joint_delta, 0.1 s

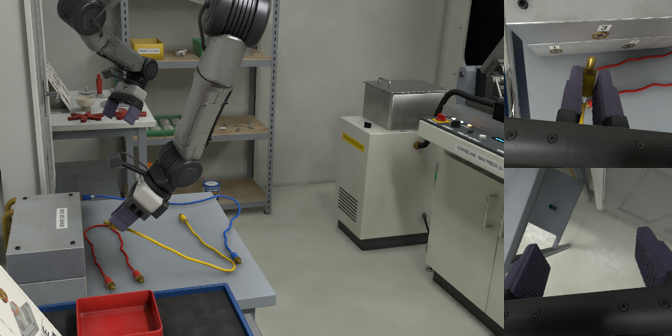R joints 61 -18 147 118 163 96 -171, 245 -277 195, 50 32 -81, 54 -84 1, 94. L joints 33 69 -106 94 -64 -31 -39, 318 439 157, 68 -19 -71, -26 -97 1, 14. Torso joints 743. Base. Camera 424 1609 666, -30 -90 -32, -95 30 3

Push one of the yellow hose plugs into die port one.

L468437519396545472548486 B500500500
